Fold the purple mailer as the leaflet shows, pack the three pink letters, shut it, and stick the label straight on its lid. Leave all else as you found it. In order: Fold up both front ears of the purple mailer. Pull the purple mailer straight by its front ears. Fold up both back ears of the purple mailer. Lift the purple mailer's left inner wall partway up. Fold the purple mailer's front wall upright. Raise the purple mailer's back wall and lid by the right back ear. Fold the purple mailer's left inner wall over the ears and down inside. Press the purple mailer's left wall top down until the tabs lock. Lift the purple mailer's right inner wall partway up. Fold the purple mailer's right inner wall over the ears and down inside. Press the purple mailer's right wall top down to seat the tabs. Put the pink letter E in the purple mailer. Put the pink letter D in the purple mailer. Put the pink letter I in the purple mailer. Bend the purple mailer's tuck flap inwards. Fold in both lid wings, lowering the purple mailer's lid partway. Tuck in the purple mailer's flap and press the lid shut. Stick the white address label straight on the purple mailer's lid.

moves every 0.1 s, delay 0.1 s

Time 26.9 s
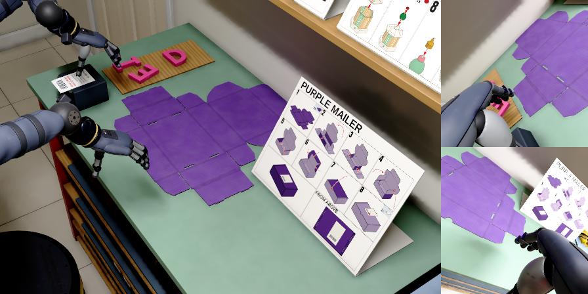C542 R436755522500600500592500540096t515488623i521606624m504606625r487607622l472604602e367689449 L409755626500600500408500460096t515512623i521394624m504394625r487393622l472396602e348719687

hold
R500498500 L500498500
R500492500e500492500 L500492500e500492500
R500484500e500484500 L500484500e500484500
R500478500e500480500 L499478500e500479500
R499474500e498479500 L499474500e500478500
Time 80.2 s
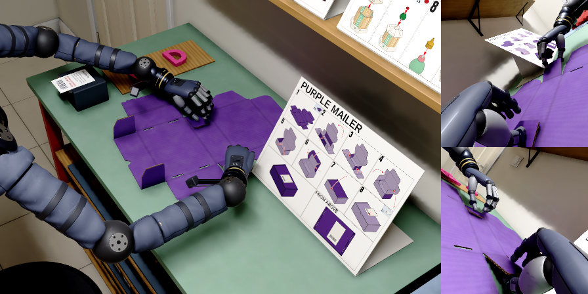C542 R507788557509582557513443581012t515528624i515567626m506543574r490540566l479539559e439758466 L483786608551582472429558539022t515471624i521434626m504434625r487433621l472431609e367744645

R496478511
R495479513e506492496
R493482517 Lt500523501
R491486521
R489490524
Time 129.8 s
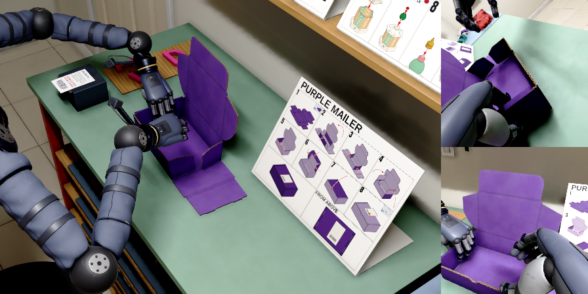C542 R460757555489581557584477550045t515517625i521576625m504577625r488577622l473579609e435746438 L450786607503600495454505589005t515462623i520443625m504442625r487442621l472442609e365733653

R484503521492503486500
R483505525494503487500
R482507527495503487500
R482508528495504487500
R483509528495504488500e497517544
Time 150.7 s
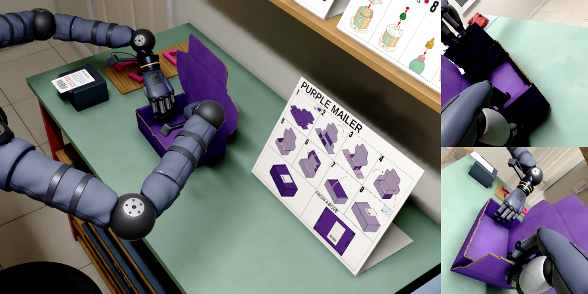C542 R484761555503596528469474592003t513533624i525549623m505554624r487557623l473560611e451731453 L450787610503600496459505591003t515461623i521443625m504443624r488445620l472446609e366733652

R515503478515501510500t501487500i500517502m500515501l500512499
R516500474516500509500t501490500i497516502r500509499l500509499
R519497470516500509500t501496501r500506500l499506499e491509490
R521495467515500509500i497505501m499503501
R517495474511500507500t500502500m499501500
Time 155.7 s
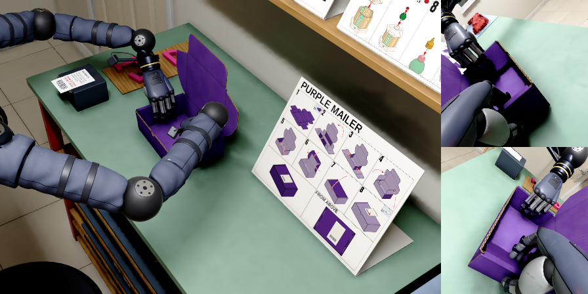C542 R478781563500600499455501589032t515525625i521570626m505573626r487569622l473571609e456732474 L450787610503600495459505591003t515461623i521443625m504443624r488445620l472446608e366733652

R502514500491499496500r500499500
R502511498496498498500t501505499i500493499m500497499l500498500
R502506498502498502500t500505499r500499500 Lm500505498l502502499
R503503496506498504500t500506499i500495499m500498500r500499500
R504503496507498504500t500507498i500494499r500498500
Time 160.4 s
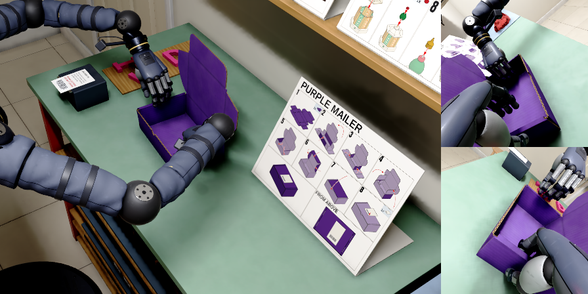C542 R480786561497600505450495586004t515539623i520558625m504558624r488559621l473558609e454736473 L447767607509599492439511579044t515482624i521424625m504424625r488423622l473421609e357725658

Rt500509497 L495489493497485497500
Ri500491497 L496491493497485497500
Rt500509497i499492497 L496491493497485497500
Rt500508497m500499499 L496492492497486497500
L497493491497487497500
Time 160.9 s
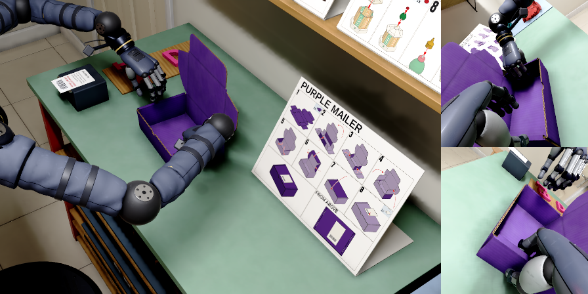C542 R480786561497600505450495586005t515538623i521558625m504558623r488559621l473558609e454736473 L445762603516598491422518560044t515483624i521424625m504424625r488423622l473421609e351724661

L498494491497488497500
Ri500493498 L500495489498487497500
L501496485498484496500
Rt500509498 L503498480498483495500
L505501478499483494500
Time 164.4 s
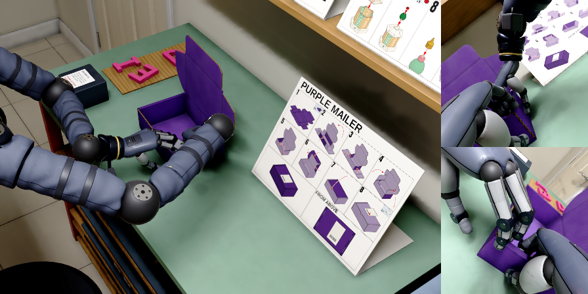C542 R479786561498600505450495586005t514538623i521558625m504559623r488558620l472558609e454736474 L462778551556580521425560471048t515483624i521424625m504416623r488423622l473421609e382764606

L503527506m501511503e496502504
L504528507m500514503
Lm500517503
Li500502500m500520502
Lm500522502
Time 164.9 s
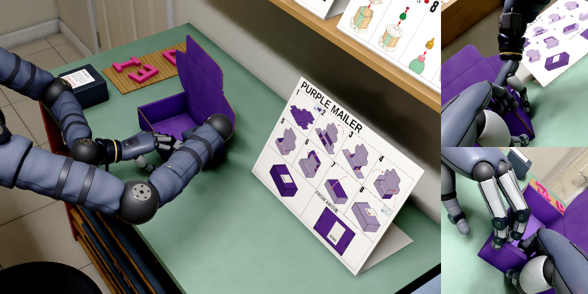C542 R479786560498600505450495586005t514538623i521557625m504559623r488558620l472558609e454736474 L462779550558578521427562471050t515483624i521422625m504413624r488423622l473421609e382764607

Lm500525501
Li500502500m500526501
Li500502500m500528500
R502504500t502505499i500496499r501500500 L506519508m500529499
R502502500t500501500i500499500m500499500r501500500l500499500 L507502507m500530498
R502501500t500499500i500501500m500501500r500501500l500501500 L506488509498501510500m500529496
R502500500t500497500i500502500m500503500r499503500l500503500 L502478513497504510500i500499500e506488516
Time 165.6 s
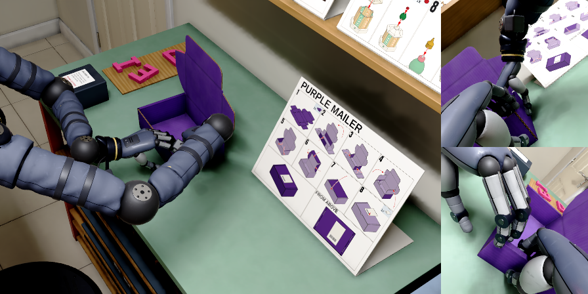C542 R479786561497600504450495586007t514537623i521558626m504559623r488559620l472558609e454736473 L463776552556580521425560471043t515483624i521425626m505426629r488423622l473421609e383762608

R501498500t500496500i500504500m500504500r499504500 L496471519497507510500m500510495e503484527
R499496500t500494500i500507500m500506501r500505500l500508500 L492469526497511510500m500490500e496482536
R499492500t501494501m500504502r500504501l500508500 L490474532498513511500m500484502e490480542
R500484500r500503501l500507500 L491476535498513512500m500483502e487478543
R500475500t501497501m500501501r500502501 L492478534498513511500e485477541
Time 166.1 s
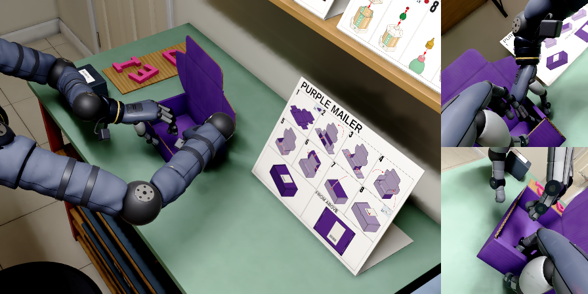C542 R480784560497600504450495586021t514530624i521566625m504565624r488565621l472567609e455735473 L459762565542590510411543484040t515483624i521424626m504431625r488423622l473421609e380752628

R500467500e506483497 L491481534498513510500e482477539
R502463495500502500500 L490485537499512509500e477477538
R506464486501505500500r500501500 L490490541499512508500
R508471479502509501500 L491495545500512507500
R507482478502512501500 L491500547501511506500
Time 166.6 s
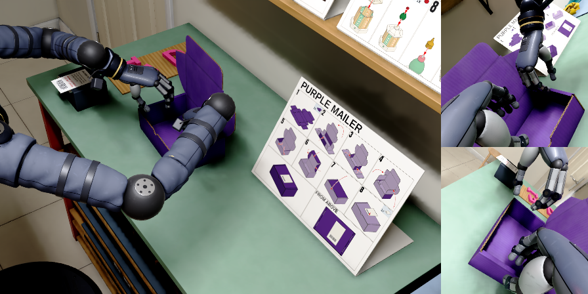C542 R481767558498600505453494588023t515528625i521566625m504566625r488566621l472569609e457727468 L454754583528596500404528504044t515483624i521424626m504424625r488423622l473421609e370742644

R506492479502514501500 L491504549501510505500
R506495479503516501500 L490506550501510504500
R506495478503517500500 L490506550501510504500
R506495477503517500500 L491506549501510504500
R506495477503517501500 L491505549501510504500
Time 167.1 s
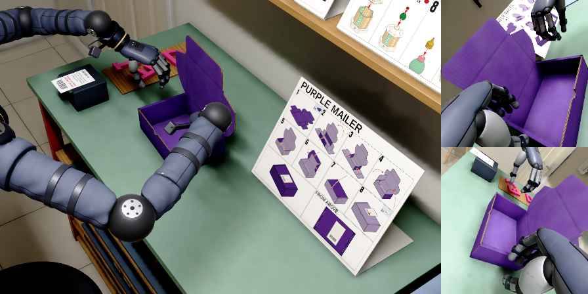C542 R485761546499599510479490597024t515528625i521566625m504566625r488567621l472569609e452726452 L449756610519598498405519524044t515483624i521424626m504424625r488423622l473421609e351733658

R506495477503517501500 L491506549502510504500
R507494477503518500500 L491506550502510504500
R506495477503518501500 L491506550501511504500
R504496482502514501500 L491506549501511504500
R502498491501507500500 L491506549502510504500
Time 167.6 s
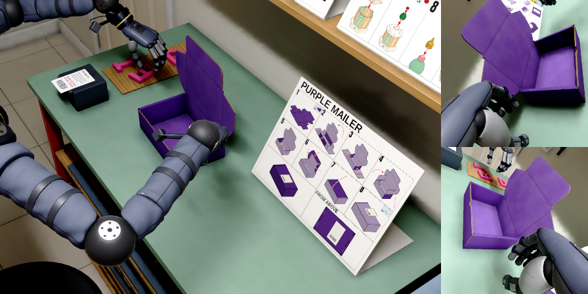C542 R488758533502599516513484598024t515528625i521566625m504566625r488567621l472569609e444722435 L444759638511599497410511543044t515483624i521424626m504424625r488423622l473421609e341727662

R501500498 L491506549502510504500
L491507549502510504500
L491506549502510504500
L491505549502510504500e522491499
L493504539502509503500
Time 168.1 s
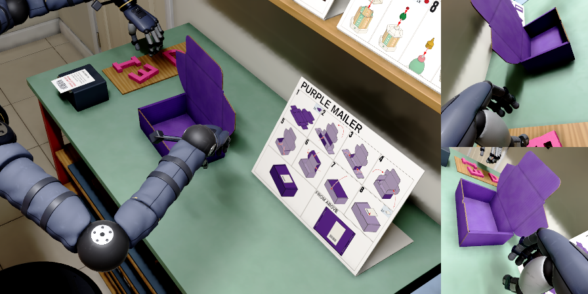C542 R489757531503598517519483597024t515528625i521566625m504566625r488567621l472569609e443722433 L438762668502600498421503561044t515483624i521424626m504424625r488423622l473421609e347725661

L496502520
L499502505501501501500
L500500500
hold
hold
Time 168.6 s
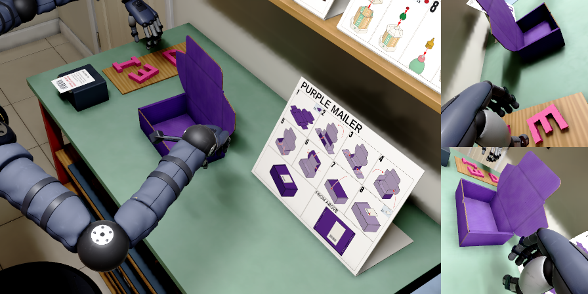C542 R489757531503599517519483597024t515528625i521566625m504566625r488567621l472569609e443722433 L437763676500600500425500566044t515483624i521424626m504424625r488423622l473421609e350723661

hold
R499499500
R499499499
hold
hold
hold
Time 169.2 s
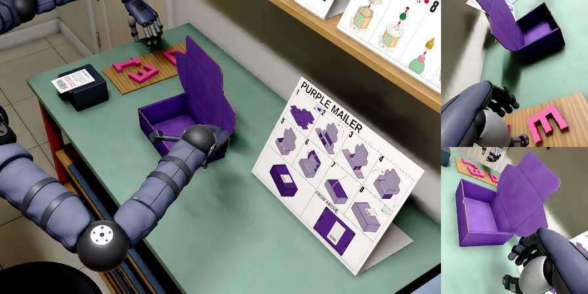C542 R489757531503598517519483597024t515528625i521566625m504566625r488567621l472569609e443722433 L437763676500600500424500566044t515483624i521424626m504424625r488423622l473421609e350723661

Lt500501500i499499500
Lt500506501i498492501m500510495r500504498l500501500
Lt500516501i497482501m500522482r500519489l502514498
Lt500524500i495476499m501529464r502536466l506534484
Lt501522498i496480497m502521461r502530457l506537462
Lm501509471r502513461l503521457
Lr501502482l501505473
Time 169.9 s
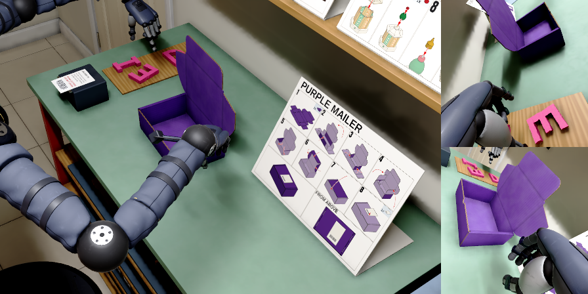C542 R489757531503599517519483597024t515528625i521566625m504566625r488567621l472569609e443722433 L437763676500600500424500565065t515507625i516398625m505455589r489459588l478457590e350723661

Lt500502499m500500494l500499488
Lr500500498
L499506497500501500500t500489501i500507502r500499496
L498517493500503500500t500483502i500511502
L498526490500504500500t500485501i500511501
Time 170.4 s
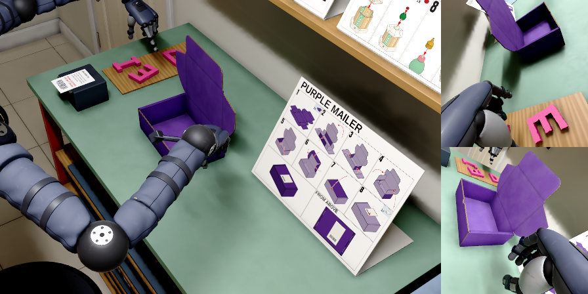C542 R489757531503598517519483597024t515528625i521566625m504566625r488567621l472569609e443722433 L437764675500600500425500566068t515509623i515396624m506456574r490460568l479461560e350724661

L497530489500504500500t499495500i499511500
L497529490500504500500t499497500i499503500
L498525493500503500500i500504500
L499521496t500492500i500504500l500500499
L499518498t500499500i500500499
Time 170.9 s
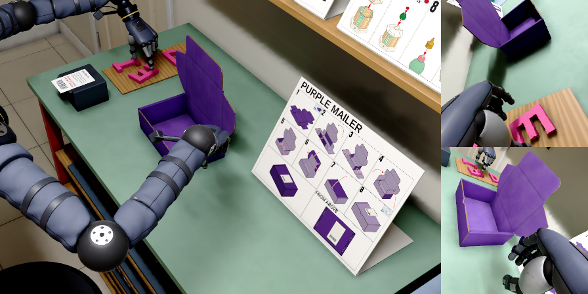C542 R489757531503598517519483597024t515528625i521566625m504566625r488567621l472569609e443722433 L435780670500600500430500571045t515494625i515411626m506456574r490460566l479461560e349731659

L499517499t501493500i501506500r500500499
L500517500t500503500i501500500r499500500
L500514500i500499500
L500507500
R500500500 Li499499500
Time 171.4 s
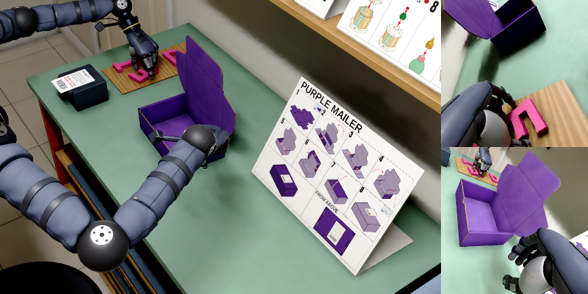C542 R489757531503599517519483597024t515528625i521566625m504566625r488567621l472569609e443722433 L435789669500600500430500571043t515493625i515413625m506456574r490460566l478461559e349734657

Lr501500500
hold
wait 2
L500499500
hold
hold
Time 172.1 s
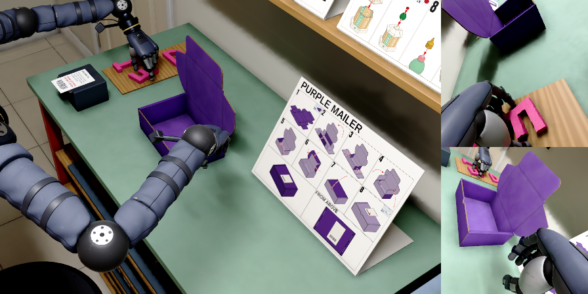C542 R489757531503599517519483597024t515528625i521566625m504566625r488567621l472569609e443722433 L435789670500600500430500571044t515494625i515412625m506456574r491460566l478461559e349734658

hold
Lt500494500i500507500
Lt500490500i500511500
Lt500490500i500511500
Lt500491500i500512500
Lt500491500i500508500
Lt501489498i502513497m500500499r500500499
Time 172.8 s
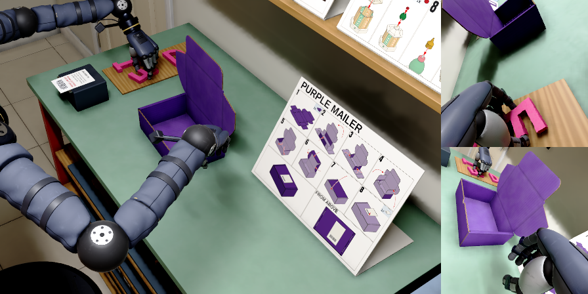C542 R489757531503598517519483597024t515528625i521566625m504566625r488567621l472569609e443722433 L435789670500600500430500571029t515484625i514424626m506456574r491460566l478461559e350734658

Lt503472493i504528491m500500497r500500497l501499498
Lt504459485i506541483
Lm500500497r500500497l501499497
Lt505456483i506542482m500500497r499500497
Lt505458484m500500497l500500498
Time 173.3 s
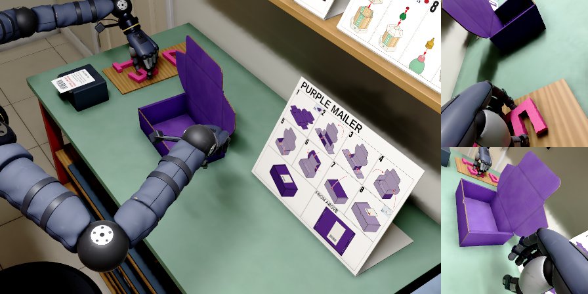C542 R489757531503599517519483597024t515528625i521566625m504566625r488567621l472569609e443722433 L435789670500600500430500571026t515482624i517426625m506456571r491460563l479460557e350734658

Lm500500497r500500497l500500498
hold
L500494500m501500497r500499497l500499498
L500482500e498490505
Re501496500 L499468500m500500497r500499498l500499498
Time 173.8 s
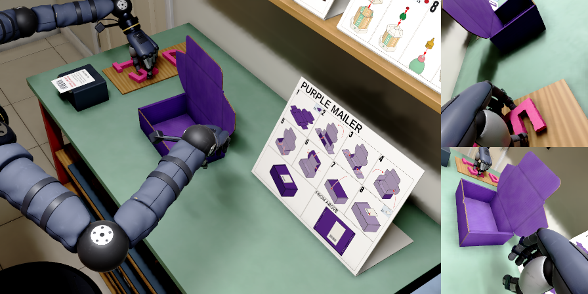C542 R489757531503599517519483597024t515528625i521566625m504566625r488567621l472569609e443722433 L435788669500600500430500571024t515480624i515426625m506456566r490460559l479460554e349734658

L500456499
L501454493500501500500
L504464481500502500500m500499499r499499499l500499499
L508477469500502500500
L511488458500503500500
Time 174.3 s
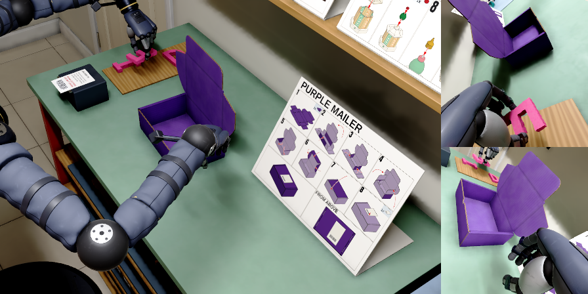C542 R489757531503598517519483597024t515528625i521566625m504566625r488567621l472569609e443721432 L436766664500600501431500572024t515480624i515426625m506456563r490458556l478458551e348726661

L512494451499504500500
L512497448499504501500e510502497
L514498447500504500500
L516499449500504500500
L519500450499504500500
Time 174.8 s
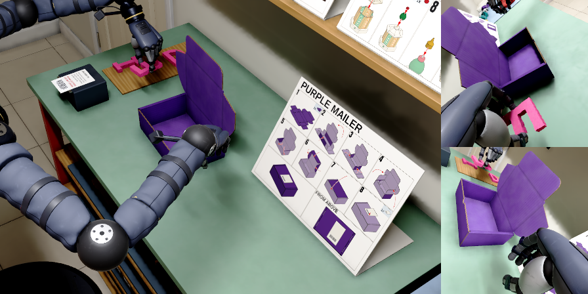C542 R489757531503599517519483597024t515528625i521566625m504566625r488567621l472569609e443721432 L443763636500600501436499577024t515480624i515426625m506455563r490458556l478458551e355728658

L522500451499504500500
L524501452500504500500
L525501453500504500500e532500484
L525501452500504499500
L525501452500504499500
